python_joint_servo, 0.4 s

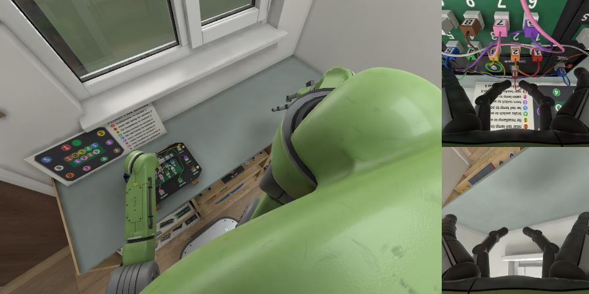R joints 70 -27 90 48 53 -107 -94, 323 -622 208, 44 -24 -87, 48 88 0, 126, tips 18 -98 131, 18 104 128, -18 21 146, -18 -22 147. L joints -28 -21 55 65 12 -86 -37, 532 23 62, 49 -1 -87, 2 100 0, 126, tips 18 98 131, 18 -104 128, -18 -15 146, -18 14 146. Torso joints 698. Base. Camera 85 -41 787, 39 -29 -87, -60 -80 0
right.servo_j([1.221, -0.479, 1.575, 0.845, 0.925, -1.860, -1.639])
right.gripper.move(0.126)
right.move_thumb(0.018, -0.098, 0.131)
right.move_index(0.018, 0.104, 0.128)
right.move_middle(-0.018, 0.021, 0.146)
right.move_ring(-0.018, -0.022, 0.147)
left.servo_j([-0.484, -0.374, 0.968, 1.134, 0.202, -1.505, -0.650])
left.gripper.move(0.126)
left.move_thumb(0.018, 0.098, 0.131)
left.move_index(0.018, -0.104, 0.128)
left.move_middle(-0.018, -0.015, 0.146)
left.move_ring(-0.018, 0.014, 0.146)
torso.move(0.698)
base.move(0.000, 0.000, 0.000)

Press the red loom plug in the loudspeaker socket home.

right.move_middle(-0.018, 0.021, 0.147)
left.servo_j([-0.485, -0.369, 0.957, 1.127, 0.195, -1.490, -0.652])
left.move_index(0.018, -0.104, 0.127)
left.move_middle(-0.018, -0.010, 0.146)
left.move_ring(-0.018, 0.010, 0.146)
